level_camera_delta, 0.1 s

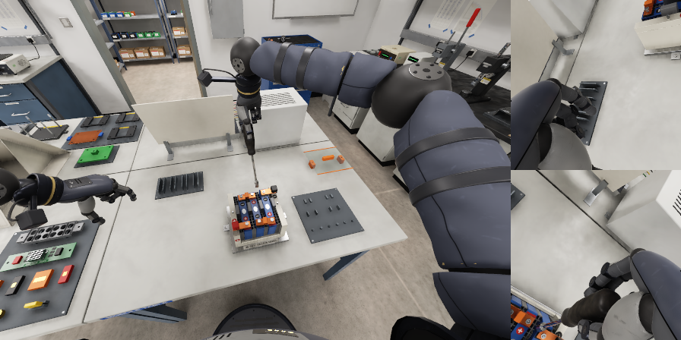R -22 348 469, 16 92 -37, -19 40 90, 23, tips 15 27 124, 23 64 125, 6 65 125, -10 43 56, -22 42 51. L -376 436 255, 0 100 0, -59 0 -81, 49, tips 15 -3 124, 15 -89 125, 6 -43 74, -10 -40 66, -22 -39 60. Base. Camera 675, 0 74 67, 100 0 0

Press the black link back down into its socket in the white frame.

R531493505500500500484t501523493i499489496m499489495r500500500l501499501 L557505517501510501483t500487500i500513500m500501501r500500500l500500500 B500500500
